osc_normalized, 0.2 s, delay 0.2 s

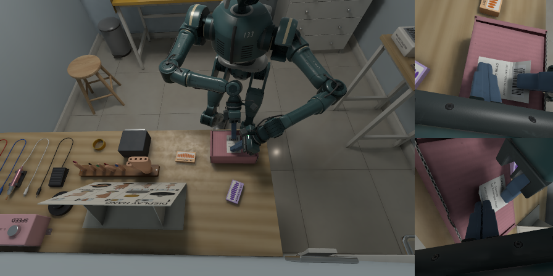R 500 121 96, 61 22 -76, 72 25 65, 0. L 560 139 91, 25 -62 -75, -95 -31 -6, 0. Base. Camera 958 212 892, -45 -22 -87, -35 94 -5

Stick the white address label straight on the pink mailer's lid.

[0.000, 0.000, 0.000, 0.000, 0.000, 0.000, 1.00, -0.059, -0.021, 0.024, 0.011, 0.017, 0.000, 1.00, 0.000, 0.000, 0.000]
